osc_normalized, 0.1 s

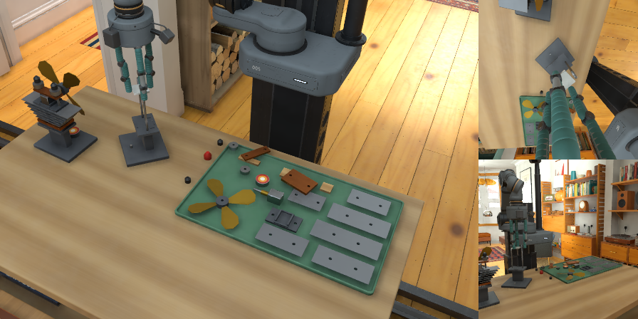R 425 -217 207, -1 1 -100, -65 -76 0, 46. Base. Camera 1233 449 899, -67 -32 -67, -45 89 3

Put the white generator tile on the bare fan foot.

[-0.001, -0.001, -0.129, 0.000, 0.000, 0.000, 0.39, 0.000, 0.000, 0.000]
